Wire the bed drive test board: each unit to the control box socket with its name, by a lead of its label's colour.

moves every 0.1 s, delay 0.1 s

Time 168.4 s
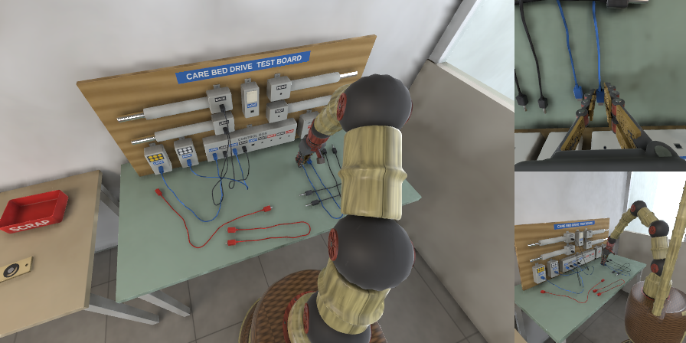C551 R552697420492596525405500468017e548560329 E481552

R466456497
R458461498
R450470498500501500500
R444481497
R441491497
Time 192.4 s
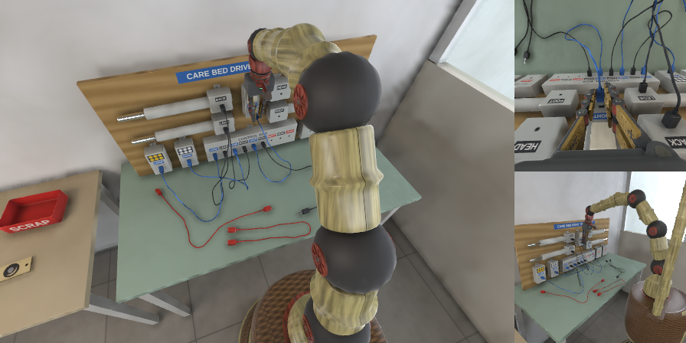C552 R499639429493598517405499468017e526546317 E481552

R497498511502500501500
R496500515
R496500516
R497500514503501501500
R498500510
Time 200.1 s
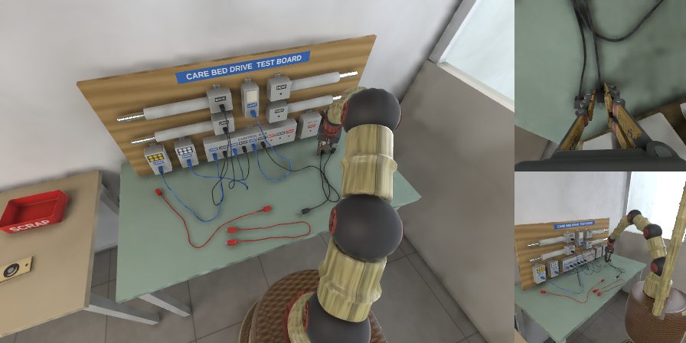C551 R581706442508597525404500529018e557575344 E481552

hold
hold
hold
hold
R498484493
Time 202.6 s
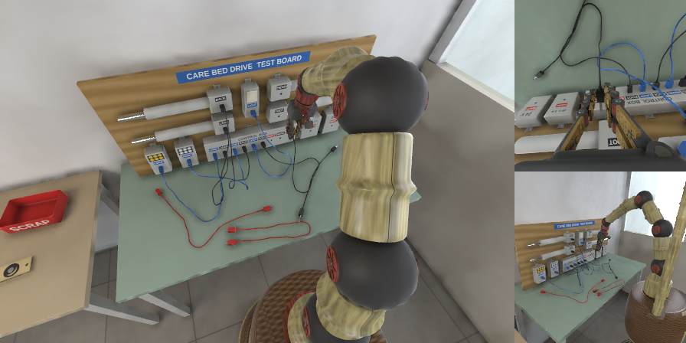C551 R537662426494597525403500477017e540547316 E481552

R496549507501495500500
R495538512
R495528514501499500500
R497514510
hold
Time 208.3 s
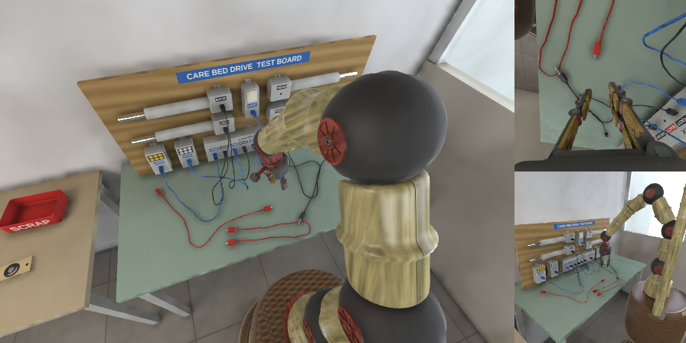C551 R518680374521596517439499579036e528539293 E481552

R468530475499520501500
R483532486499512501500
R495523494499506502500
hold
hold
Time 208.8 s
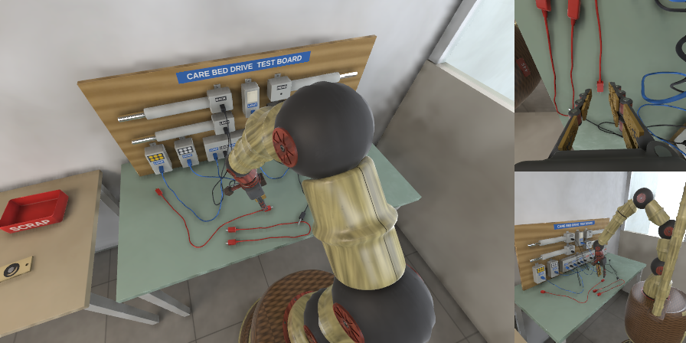C551 R505693363525596509467500594036e518545299 E481552

hold
R500501500500500500500
hold
hold
hold
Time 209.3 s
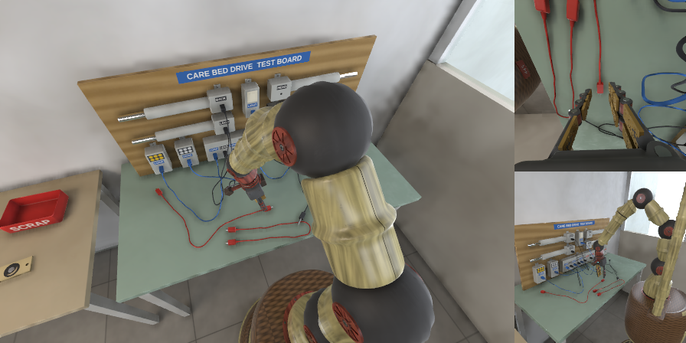C551 R504694363525597509467500594036e518545300 E481552

hold
hold
R502501500
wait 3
R504510500500501500500
R506519501
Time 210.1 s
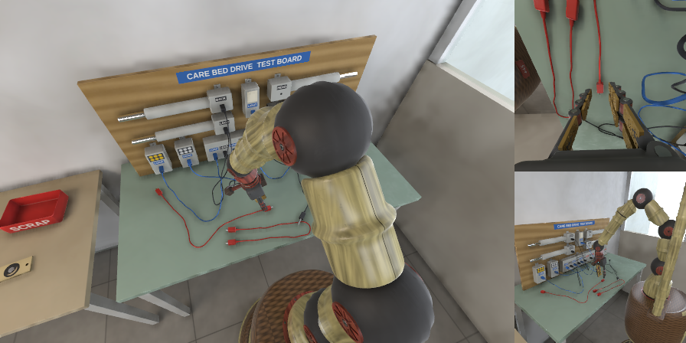C551 R504694363524597509467500594036e518545300 E481552

R507524502500501500500
R506521502
R505518501
R505515500
R503509500
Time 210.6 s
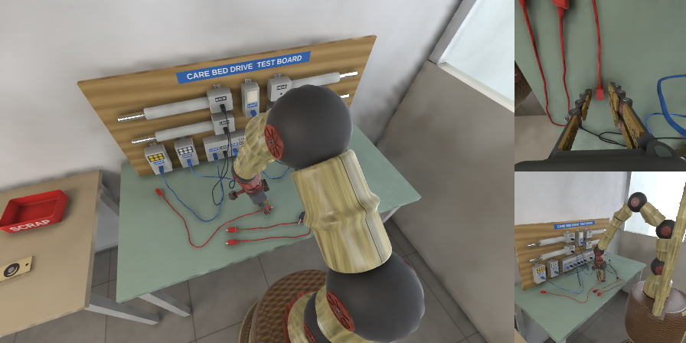C551 R507703364525597508468500595036e516550306 E481552

hold
hold
R501501499500501500464
hold
hold
hold
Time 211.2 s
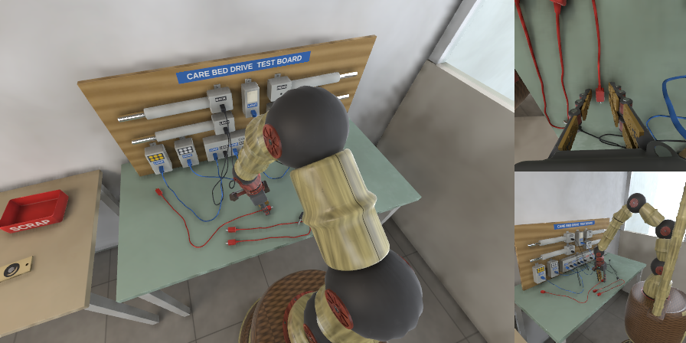C551 R508706364525597508469500595036e516552308 E481552

hold
hold
hold
hold
hold
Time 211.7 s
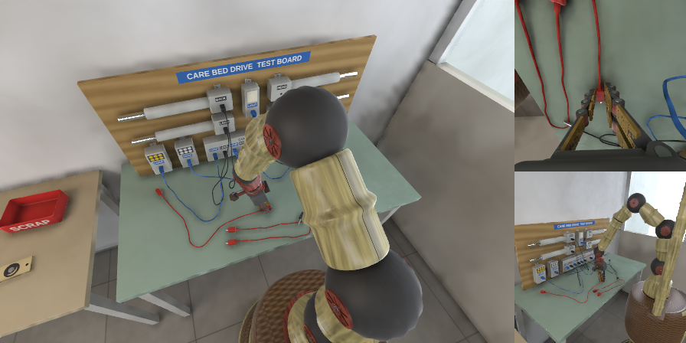C551 R508706364525597508469500595017e516552308 E481552

hold
hold
hold
R497486499500498500500
R496472499500496500500
R507467505501489500500
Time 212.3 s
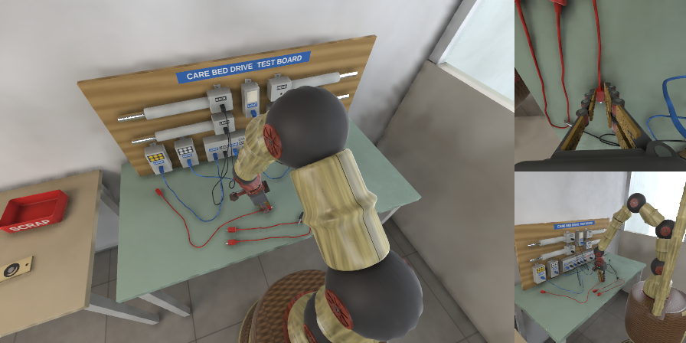C551 R508706364525597508469500595017e516551307 E481552

R524474511500482500500
R536477521500476500500
R542478526500472500500
R541477531500470499500
R538475534500469499500
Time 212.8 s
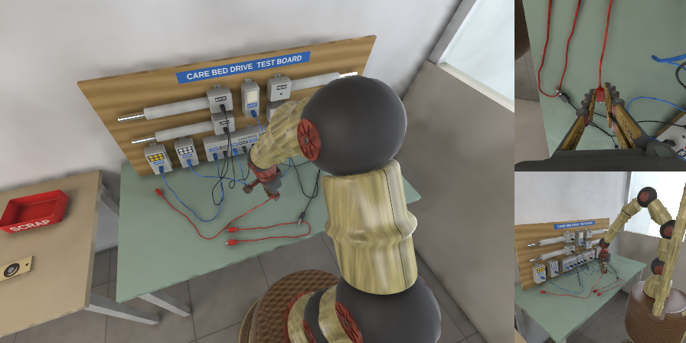C551 R519690372519597516439499579017e526542298 E481552

R532473538500470499500
R529473540501470499500
R523474543501469499500
R518474546501469499500
R508478550500469499500
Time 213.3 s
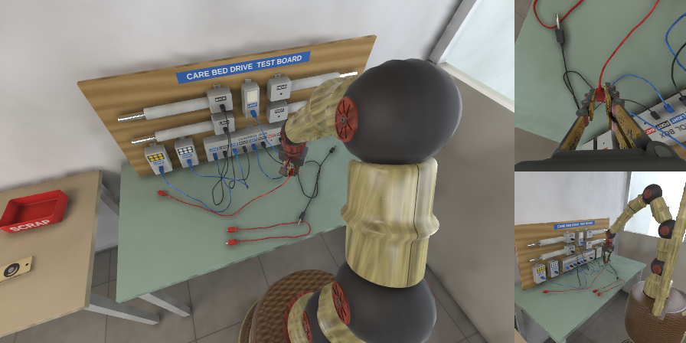C551 R535676392509597524407499537017e536538299 E481552

R499482552500468500500
R489490551501469500500
R483498548501472500500
R477513539501479500500
R475527530501485500500
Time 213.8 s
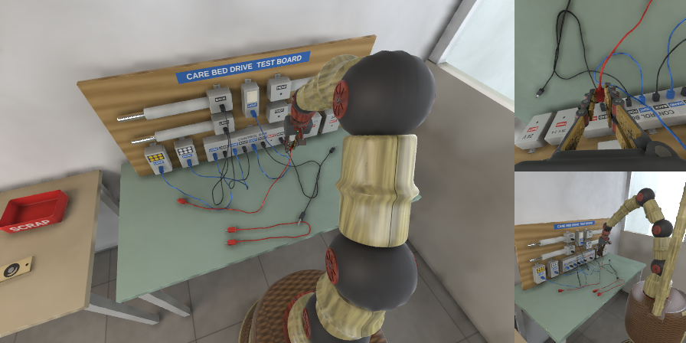C551 R533669417495597525401499484017e538544313 E481552

R477534523502491500500
R481533520502495500500
R487529517501498500500
R491524515
R495514509
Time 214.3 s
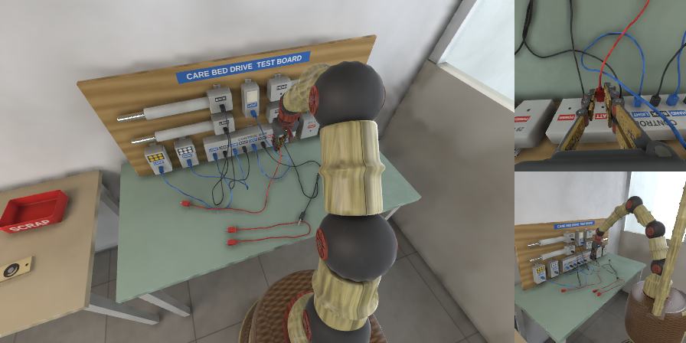C551 R523683431492597524405500469017e534555329 E481552

hold
hold
hold
hold
R500501499
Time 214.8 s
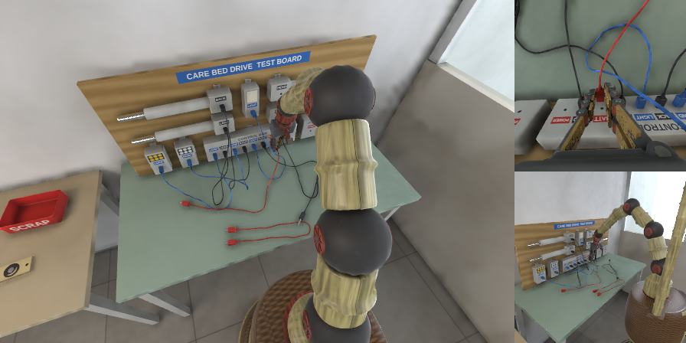C551 R522686433492597525405500469017e534557332 E481552

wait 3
R498500504500499500500
R495499509500498500500
R494499511
R496500510
R497501510
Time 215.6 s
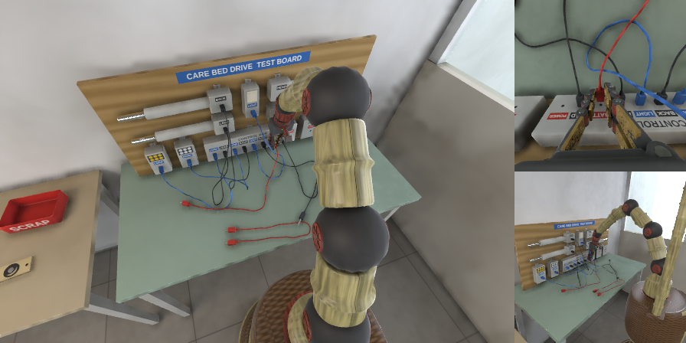C551 R520686436491597524405500467017e533559334 E481552

R497500511
R496500513
R495500515
R496500513
R497500510
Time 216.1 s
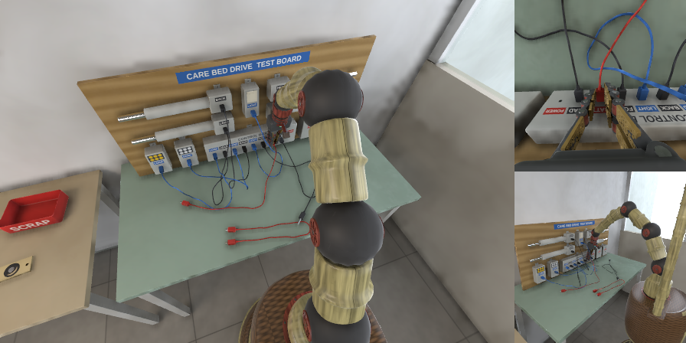C551 R519686441492597522405499467017e532562339 E481552

R499500504
R501500498
R501500497
hold
hold
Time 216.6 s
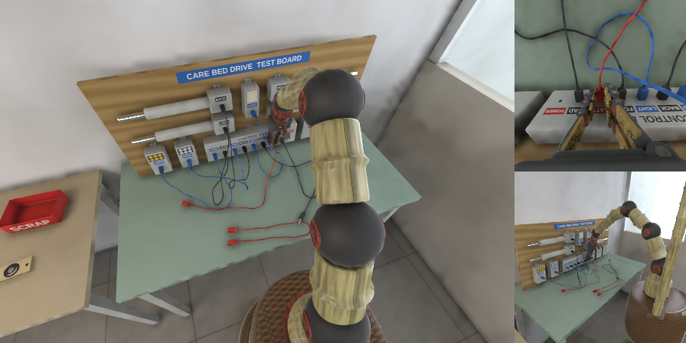C551 R519687440491597524405500467017e532561337 E481552

hold
hold
R500499498500500500519
R500499499
hold
hold
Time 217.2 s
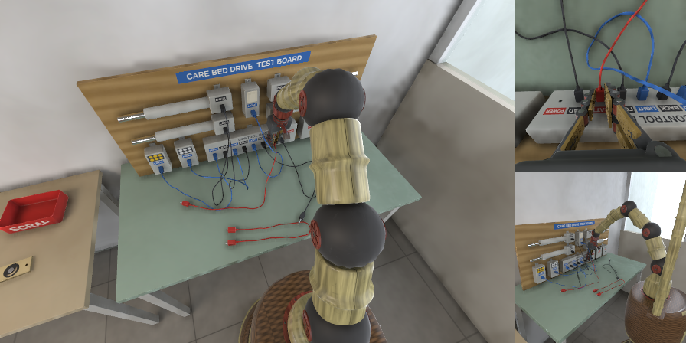C551 R519686440491597525405500467021e532561336 E481552

hold
hold
hold
hold
R503486494500499500500
R506473488500497500500
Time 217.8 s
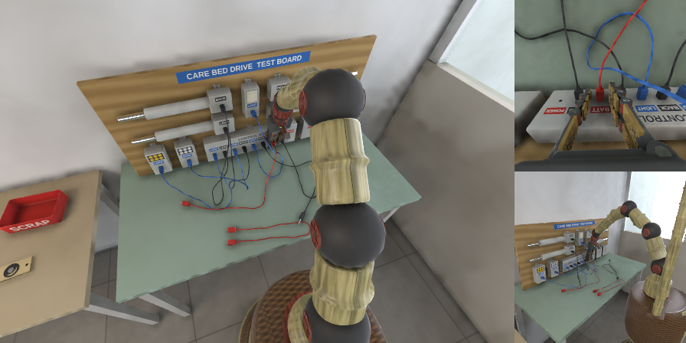C551 R519686440491597524405500467036e532561336 E481552

R509469485501493501500
R511478484500488500500
R514481482499481500500
R518480478499475500500
R523482471500470500500
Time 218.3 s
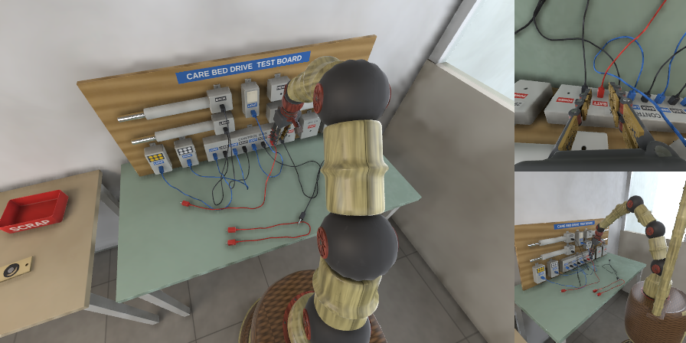C551 R525673432486597522415500448036e536553328 E481552

R525486467500468500500
R522492469499472500500
R518497473499476500500
R517502471499476500500
R520504466500472500500
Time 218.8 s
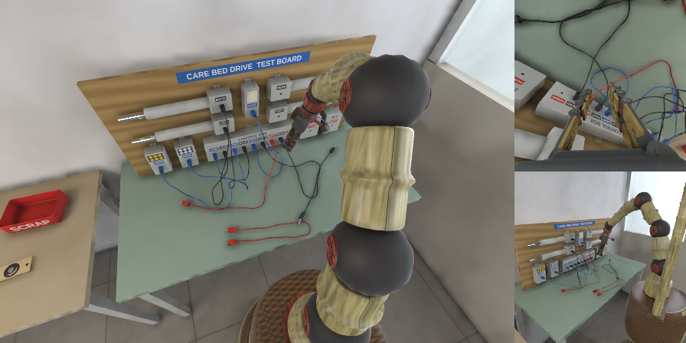C551 R535668417477596513449500414036e543547319 E481552

R523505459500467500500
R523508456500464500500
R522510454499462499500
R520513453499461499500
R517515452499461499500
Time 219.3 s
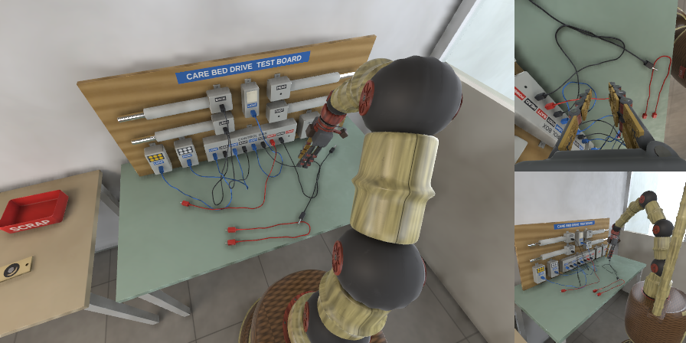C551 R546671396474596498507500400036e548545314 E481552

R513519452499462500500
R508521454500462500500
R504525455500462499500
R499527458500464499500
R496528461499469499500
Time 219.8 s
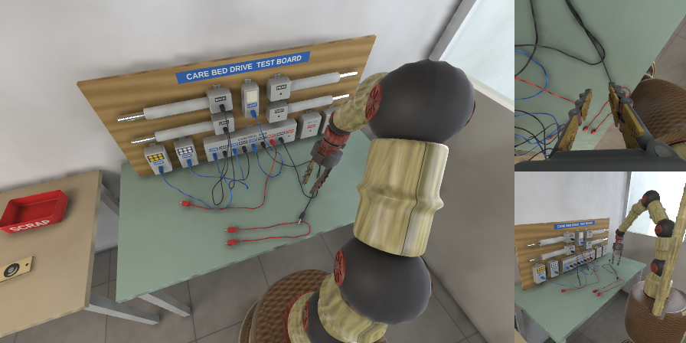C551 R551681373481597483568501427036e549545310 E481552

R496529471499478500500
R496529480500486500500
R497520489
R499508495
Re500498505
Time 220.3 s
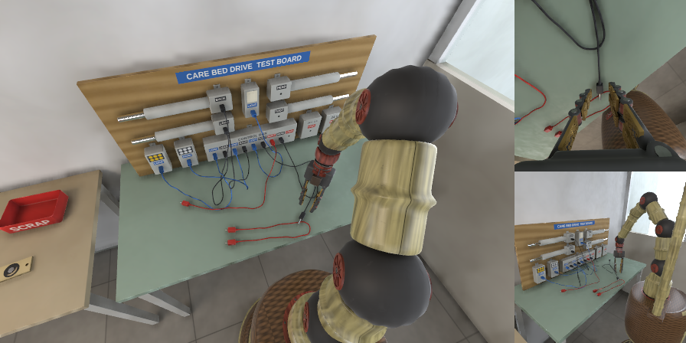C551 R549694362487596477586500449036e547547312 E481552

hold
hold
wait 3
R499501499
hold
hold
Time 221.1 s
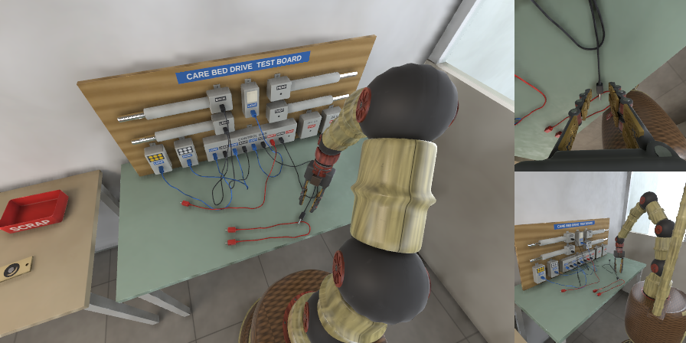C551 R549694362487596477586500449036e547547312 E481552

hold
R498509497
R496518494
R495522493500501500500
R496519495500501500500
R497517496
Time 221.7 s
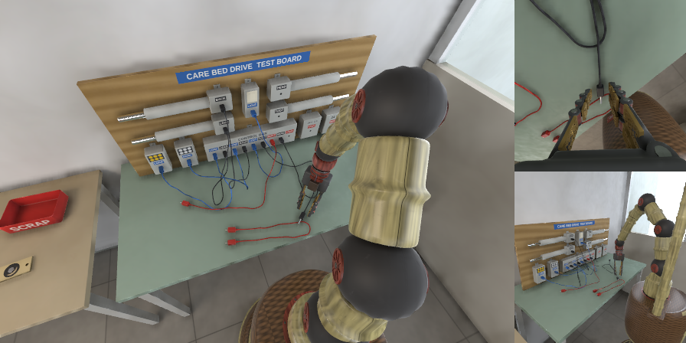C551 R548700361486596477586500448036e547549315 E481552

R498515495
R499509496
hold
hold
R500501500500500500464
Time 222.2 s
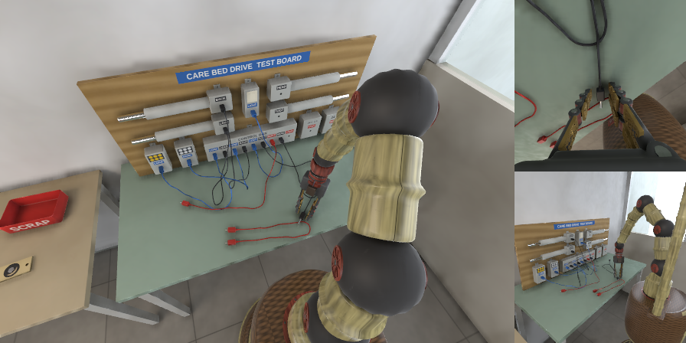C551 R547705359486596477586500448036e547552318 E481552

hold
hold
R500500499
hold
hold
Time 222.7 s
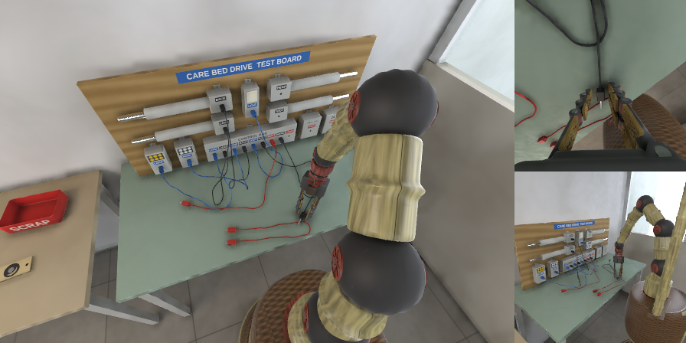C551 R547705359486596477586500448032e547552318 E481552

hold
hold
hold
hold
hold
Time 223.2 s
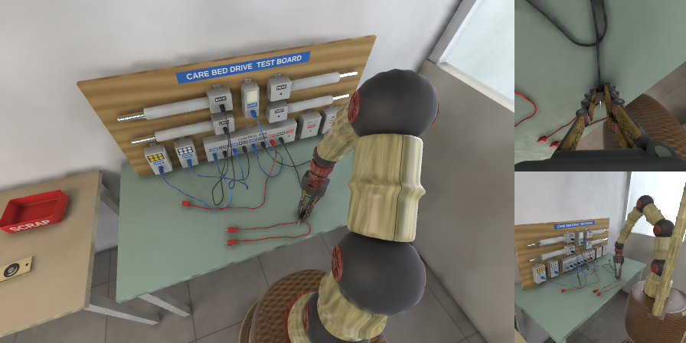C551 R547705359486596477586500448017e547552318 E481552

hold
R503487505500501500500
R506473511500504500500
R508464515500511500500
R507465515500519500500
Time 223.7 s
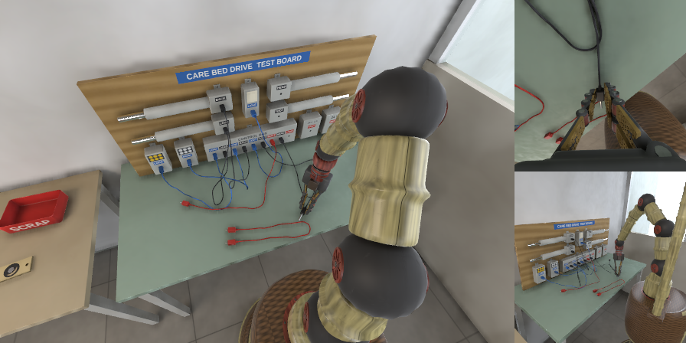C551 R548698362485596478583500445017e548549315 E481552

R506464518500528500500
R504464519500534500500
R503464520500536500500
R501464522500537500500
R499466523500537500500
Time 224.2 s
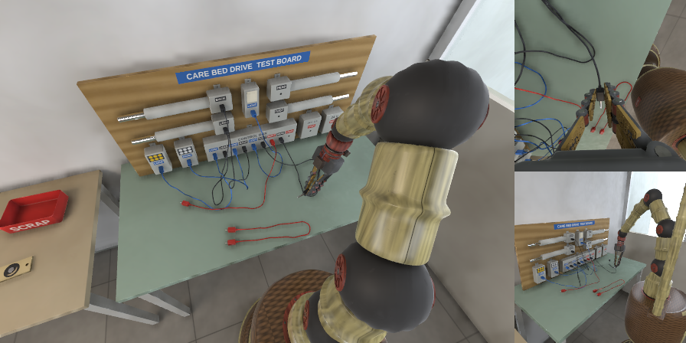C551 R551679372477597489543500410017e549543306 E481552

R497467525500537500500
R495468525500537500500
R494469526500537500500
R492470527501537500500
R491473528501537500500
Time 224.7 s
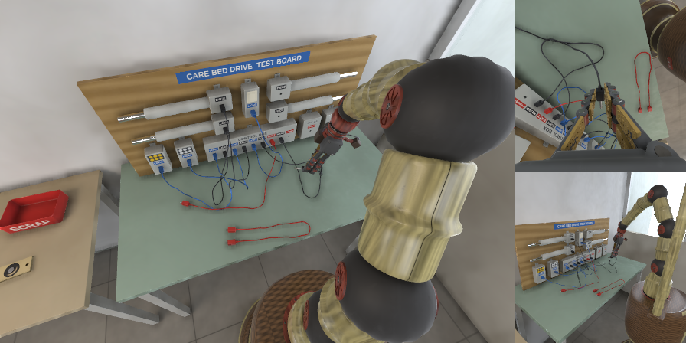C551 R549662386475597505479499402017e547538298 E481552

R488476530500537500500
R486480532500537501500
R483484535501537501500
R481488537501536500500
R479493539500532500500
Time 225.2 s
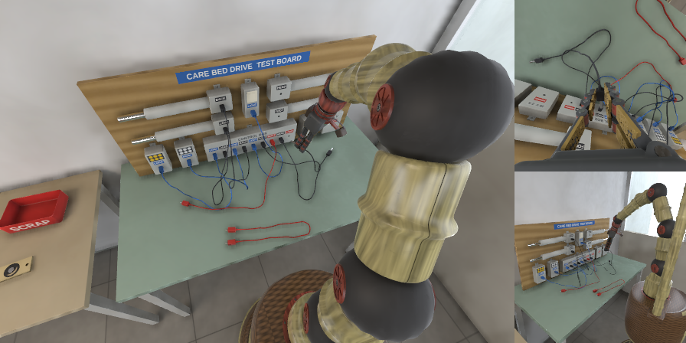C551 R542651403483597520424499436017e544536297 E481552

R479496542501527500500
R480502543501519500500
R481505541501512500500
R484508536501506501500
R489507529501503501500
